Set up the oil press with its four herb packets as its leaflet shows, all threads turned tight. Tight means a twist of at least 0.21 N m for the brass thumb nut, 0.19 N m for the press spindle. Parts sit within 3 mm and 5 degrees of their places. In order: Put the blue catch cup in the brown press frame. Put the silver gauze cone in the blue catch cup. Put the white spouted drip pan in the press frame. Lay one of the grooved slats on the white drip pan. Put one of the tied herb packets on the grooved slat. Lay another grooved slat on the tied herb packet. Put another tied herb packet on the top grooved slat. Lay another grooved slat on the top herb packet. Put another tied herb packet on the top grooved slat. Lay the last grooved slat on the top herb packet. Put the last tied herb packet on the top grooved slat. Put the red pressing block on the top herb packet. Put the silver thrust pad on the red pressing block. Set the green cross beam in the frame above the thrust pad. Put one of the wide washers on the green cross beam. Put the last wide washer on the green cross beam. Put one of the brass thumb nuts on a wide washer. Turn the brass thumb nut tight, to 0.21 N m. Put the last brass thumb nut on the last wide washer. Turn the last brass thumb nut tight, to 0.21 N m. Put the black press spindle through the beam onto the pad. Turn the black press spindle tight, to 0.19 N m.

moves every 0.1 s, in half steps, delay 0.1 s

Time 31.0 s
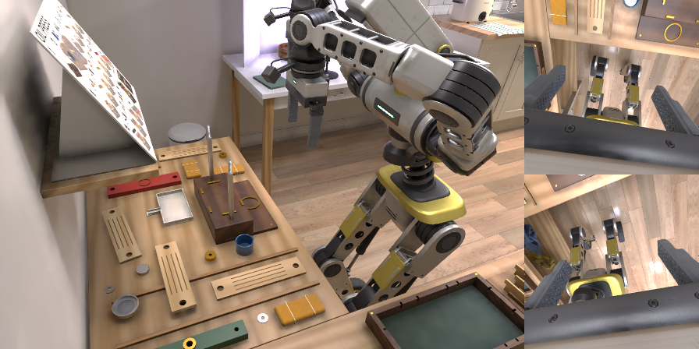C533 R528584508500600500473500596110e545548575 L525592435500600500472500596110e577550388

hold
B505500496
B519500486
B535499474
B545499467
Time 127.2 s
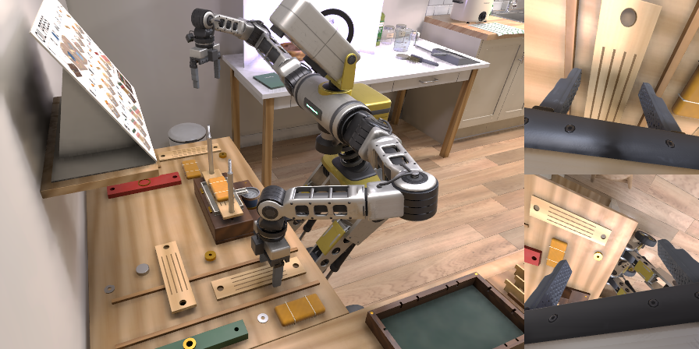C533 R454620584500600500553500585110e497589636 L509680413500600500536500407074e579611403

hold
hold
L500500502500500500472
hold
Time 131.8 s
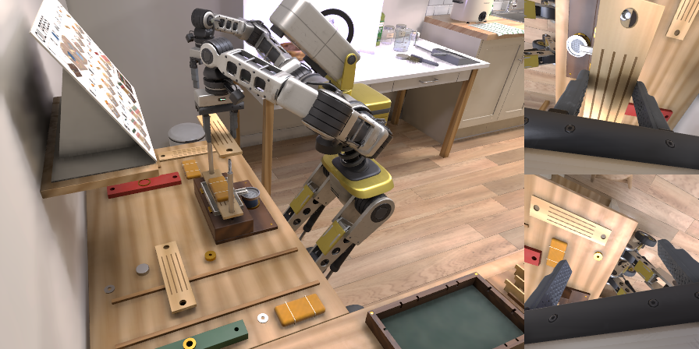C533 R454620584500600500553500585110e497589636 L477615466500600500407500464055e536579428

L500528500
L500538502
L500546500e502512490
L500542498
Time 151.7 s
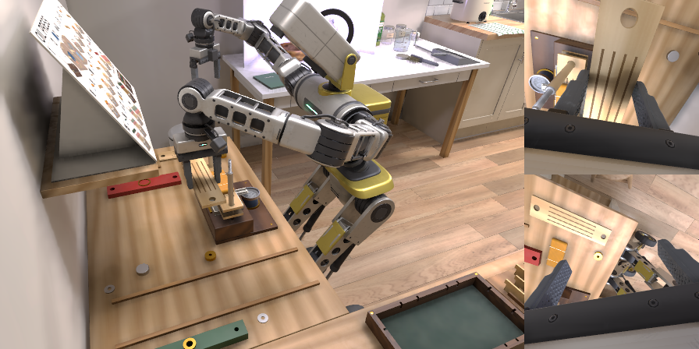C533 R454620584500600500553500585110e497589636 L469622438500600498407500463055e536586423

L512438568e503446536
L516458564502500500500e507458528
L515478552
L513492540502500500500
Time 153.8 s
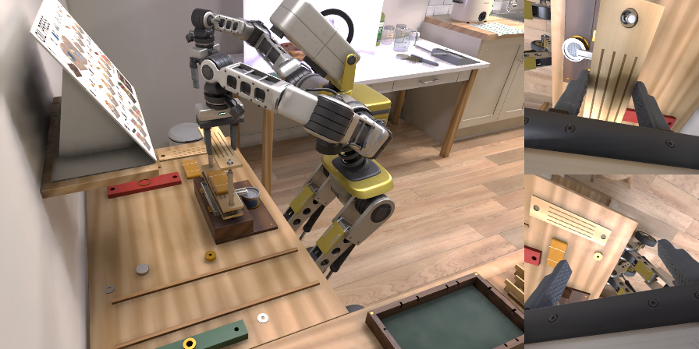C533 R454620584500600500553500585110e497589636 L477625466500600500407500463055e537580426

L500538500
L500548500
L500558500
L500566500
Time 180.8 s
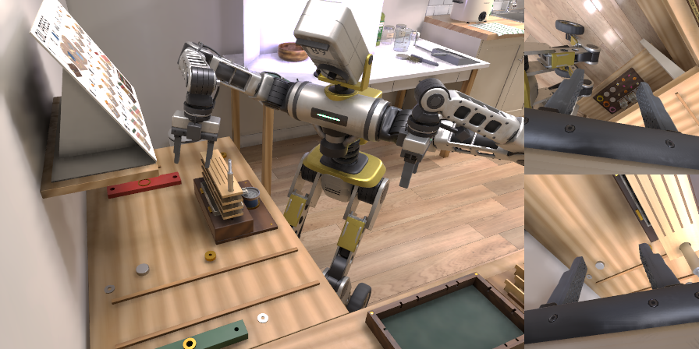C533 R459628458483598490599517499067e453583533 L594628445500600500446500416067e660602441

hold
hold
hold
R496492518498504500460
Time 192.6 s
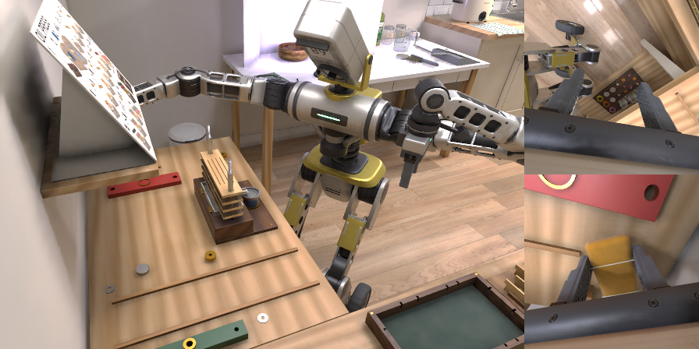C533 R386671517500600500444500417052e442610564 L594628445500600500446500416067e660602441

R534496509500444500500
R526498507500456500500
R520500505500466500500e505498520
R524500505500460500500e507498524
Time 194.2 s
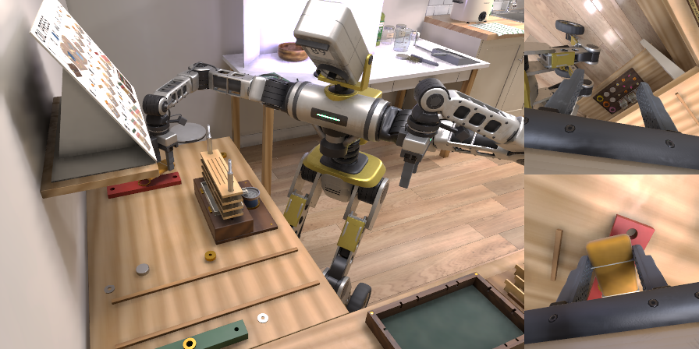C533 R426668516500600500584500446052e448614584 L594628445500600500446500416067e660602441

R564452442500446500500e487466460
R554438435500442500500
R540434435500446500500
R525444447500458498500
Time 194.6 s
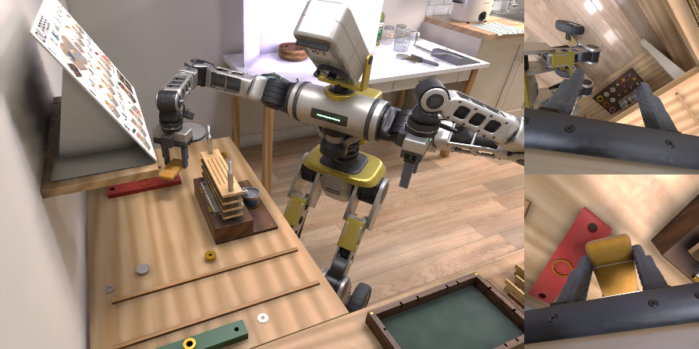C533 R438657503499600500598501483052e445606573 L594628445500600500446500416067e660602441

R513456462500470498500
R507462468500476500500
R509460466500476500500
R519448455500470500500
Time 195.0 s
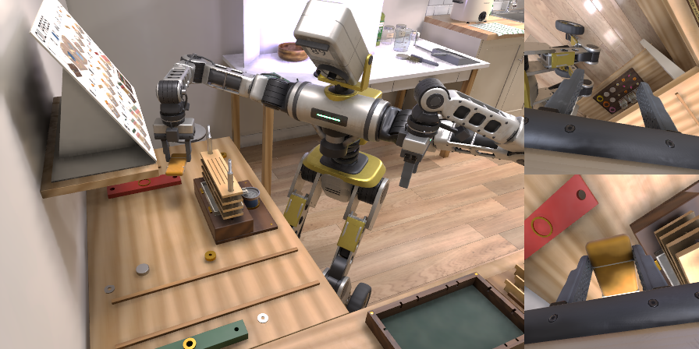C533 R441648496500600500600500504052e444602567 L594628445500600500446500416067e660602441

R531432445498462500500
R549428445498464500500
R561436452500472500500
R559456466500482500500e513464462
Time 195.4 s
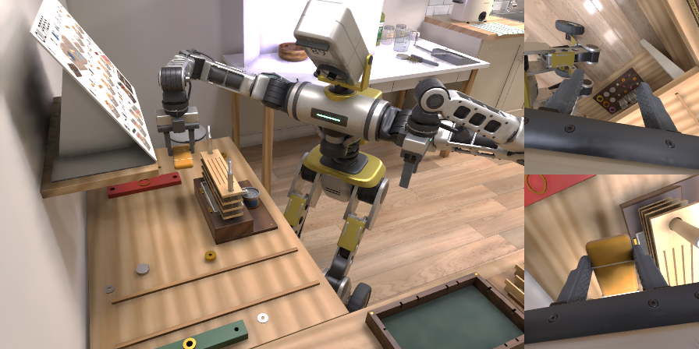C533 R449633484500600500595500531052e446592553 L594628445500600500446500416067e660602441

R552474483500492500500
R546484491
R546490493
R558500490
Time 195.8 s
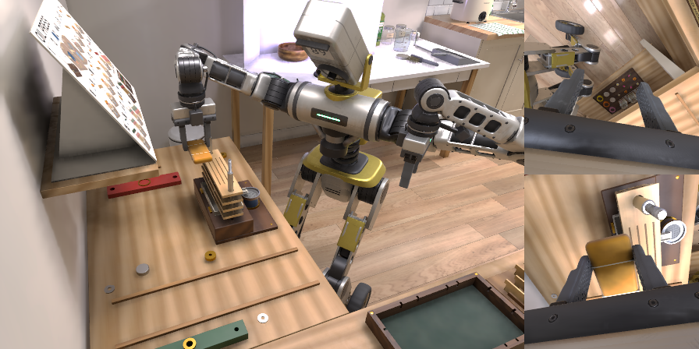C533 R460628480500600500593500536052e448588549 L594628445500600500446500416067e660602441

R568512490
R550526493
R524532497
R506524500
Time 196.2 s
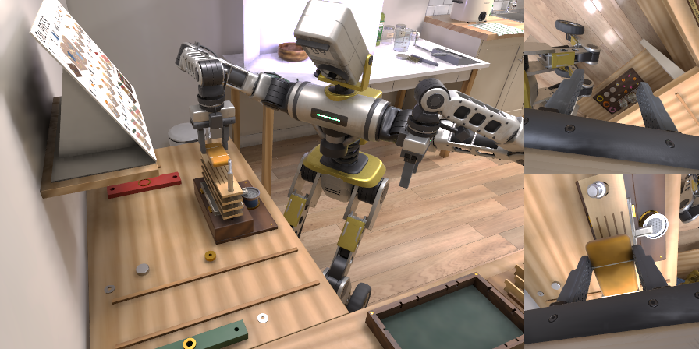C533 R472631478500600500593500536052e448588545 L594628445500600500446500416067e660602441

hold
R500500500
hold
R500500500
R500510502500498500500
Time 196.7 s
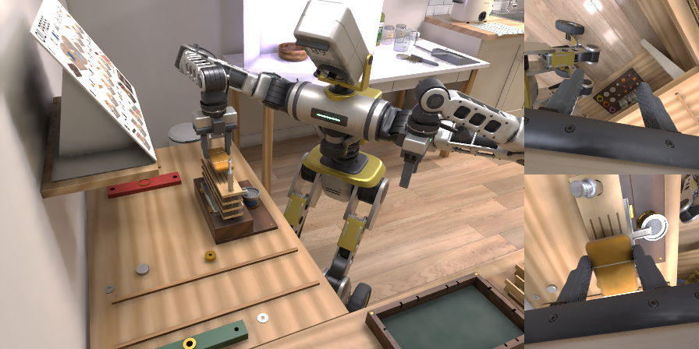C533 R472633478500600500593500536052e448588545 L594628445500600500446500416067e660602441

R498522504
R498528502
R498528502
R500522502
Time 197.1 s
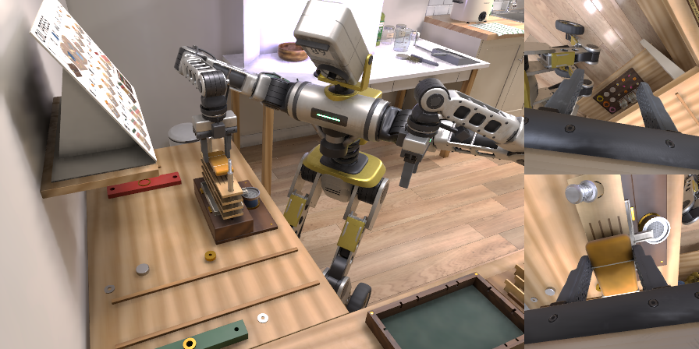C533 R472638479500600500593500537052e447590546 L594628445500600500446500416067e660602441

R500514500e500498502
R500506500
hold
hold
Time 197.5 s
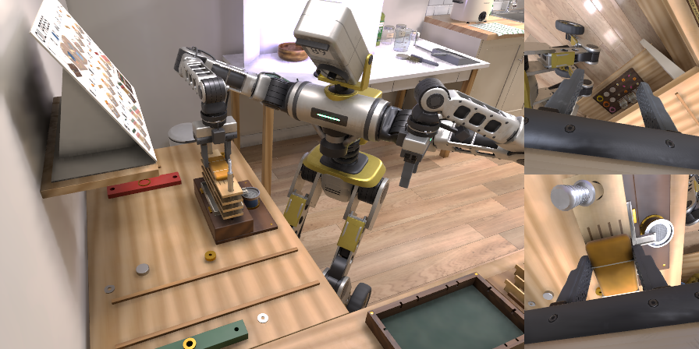C533 R472641479500600500593500537052e447590546 L594628445500600500446500416067e660602441

hold
R500500500500498500511
hold
R500500500500500500500
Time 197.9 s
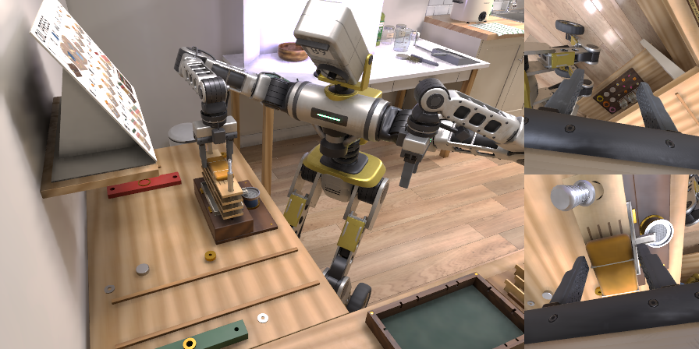C533 R472641479500600500593500538063e447590546 L594628445500600500446500416067e660602441

hold
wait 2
R500484500
R500468500
R500464500
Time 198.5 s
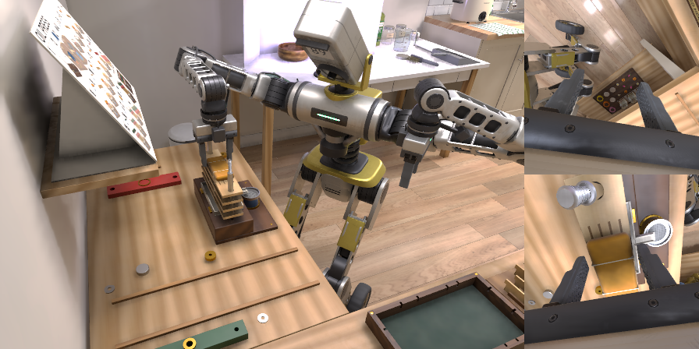C533 R472637479500600500593500538063e447589546 L594628445500600500446500416067e660602441

R498468506500502500500
R489468526500506500500
R479466549500512500511
R474478567500518500500
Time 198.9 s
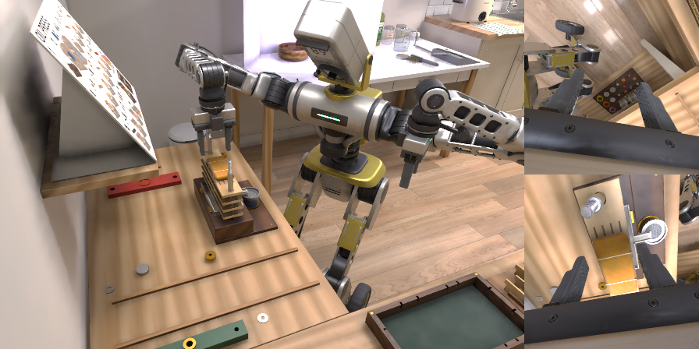C533 R470630484500600500594500533074e447588552 L594628445500600500446500416067e660602441

R472494571500520500500
R477504557500514500500
R483508540502510500500
R481512541502512502500
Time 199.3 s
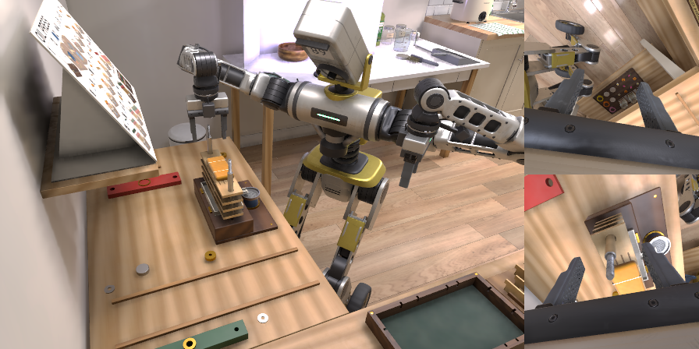C533 R465630496500600499597500523074e446593562 L594628445500600500446500416067e660602441

R473518551500520500500
R462534561500530500500
R454550563502540500500
R447564553500548500500
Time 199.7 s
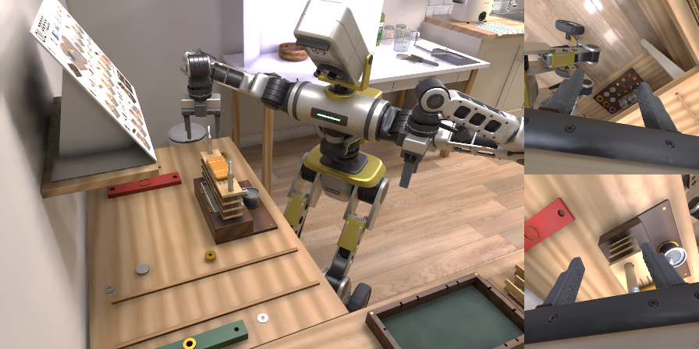C533 R457637509500600500600500501074e446603577 L594628445500600500446500416067e660602441

R447570541500552500500
R457564525500544500500
R468550511502534500500
R476538505500526502500
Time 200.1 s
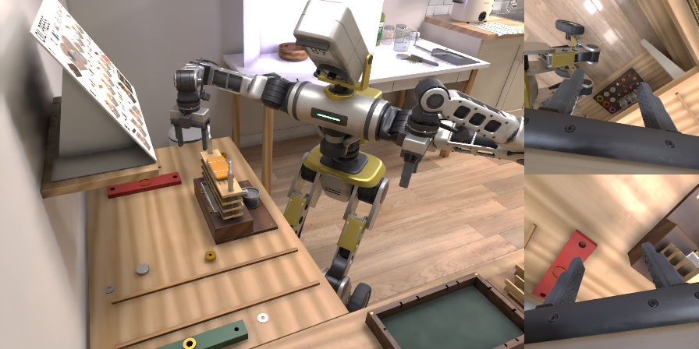C533 R448649515500600500596500471074e448611585 L594628445500600500446500416067e660602441

R476536503500526502500
R464548501500536500500
R446562497500548500500
R430566492500554500500
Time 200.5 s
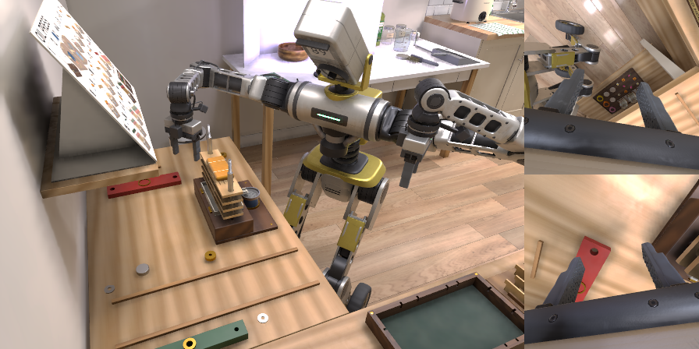C533 R441659515500600500586500448074e449614586 L594628445500600500446500416067e660602441

R422556486500554500500e491492478
R427538482500546502500e489480470
R437520480498536502500e487484466
R451508481498524502500e491488474
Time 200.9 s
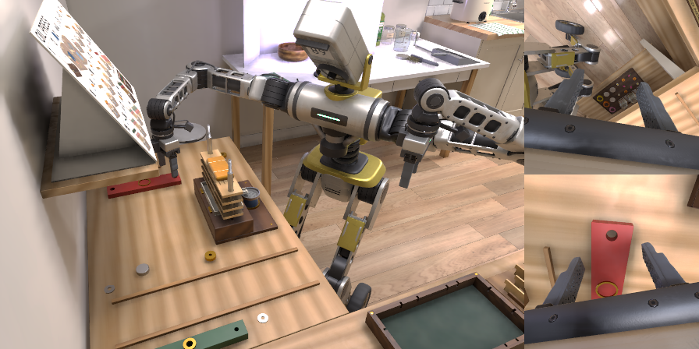C533 R424670512500600500559500419074e446611580 L594628445500600500446500416067e660602441

R462504485500516500500
R453500479500520500500
R441502474500526500500
R443502475500524502500
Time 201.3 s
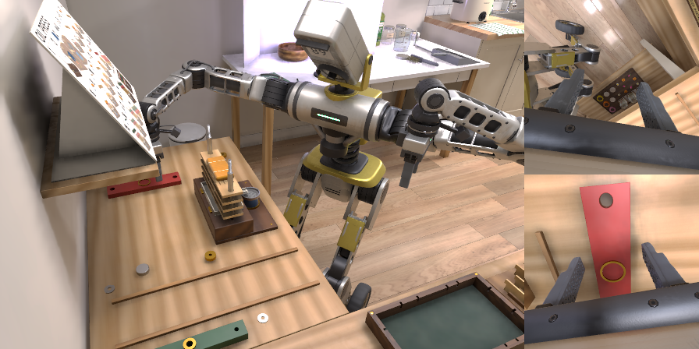C533 R415671508500600500547500412074e445610575 L594628445500600500446500416067e660602441

R458502483500518502500
R478500491
hold
hold
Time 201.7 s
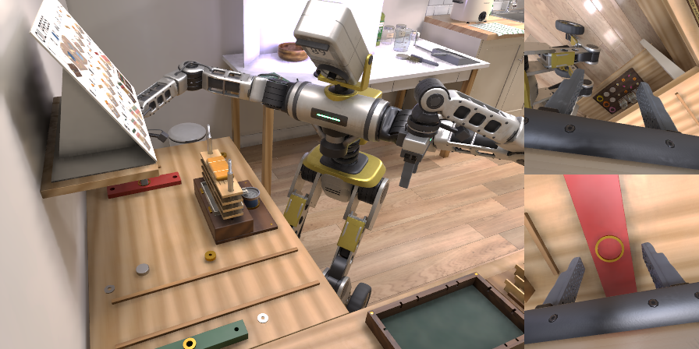C533 R408671505500600500538500407074e443608567 L594628445500600500446500416067e660602441

hold
hold
R500512502500502500500
R500526504
R500534504
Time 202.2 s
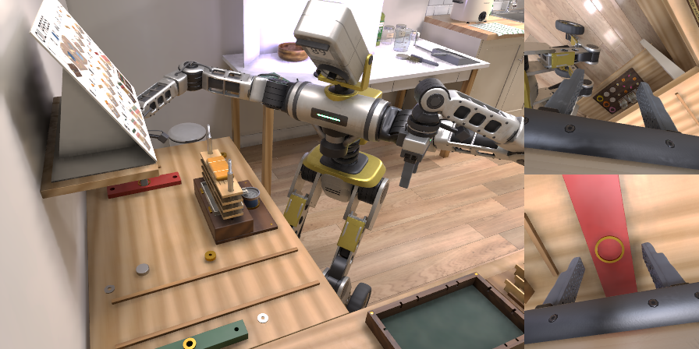C533 R408674505500600500537500407074e443609567 L594628445500600500446500416067e660602441

R500534502
R502528502
R500518500
R500508500
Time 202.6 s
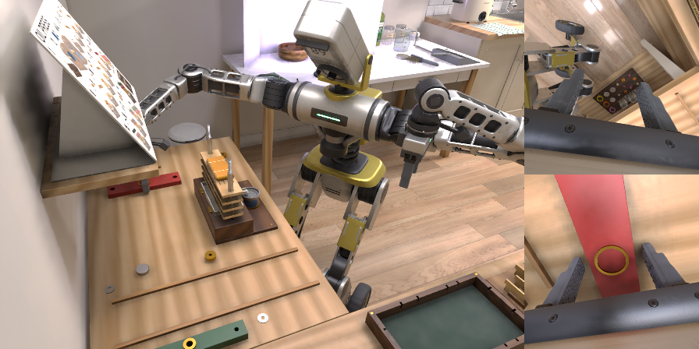C533 R408680506500600500537500407074e443610567 L594628445500600500446500416067e660602441

hold
hold
R500500500498500500472
hold
hold
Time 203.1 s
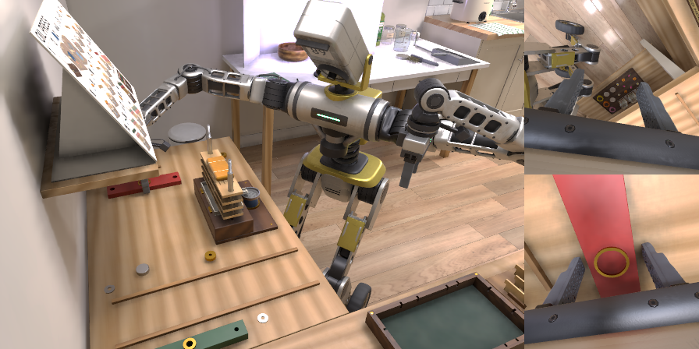C533 R408680506500600500537500407063e443610567 L594628445500600500446500416067e660602441

hold
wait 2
R512484502500492500500
R526468505500482500500
R552458511500466500500
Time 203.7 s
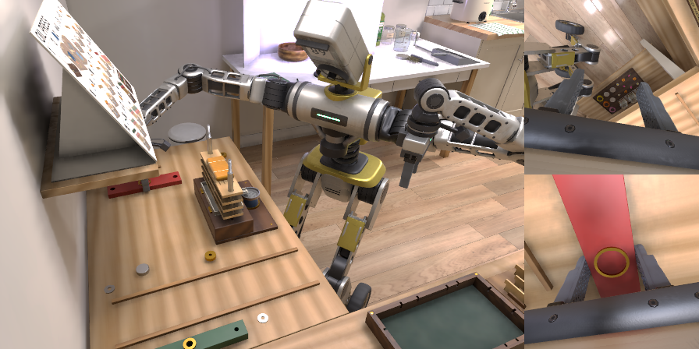C533 R409679506500600500539500408055e443610568 L594628445500600500446500416067e660602441

R570458516500452500500
R566468514500454500500
R550478511502464498500
R544482509502468498500
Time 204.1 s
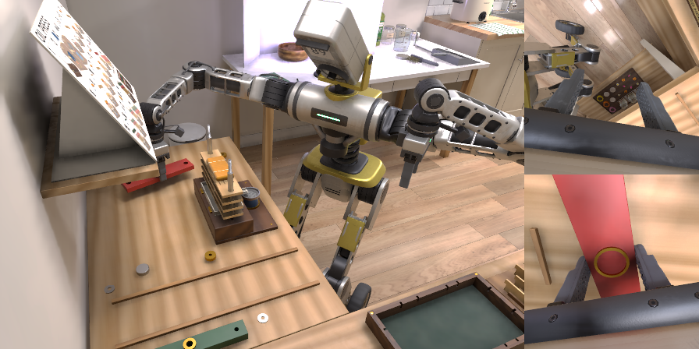C533 R423670509500600499567500425055e445611578 L594628445500600500446500416067e660602441

R548476507500466500500
R558456500500452500500
R564434494500438500500
R558416482500436500500e498474486
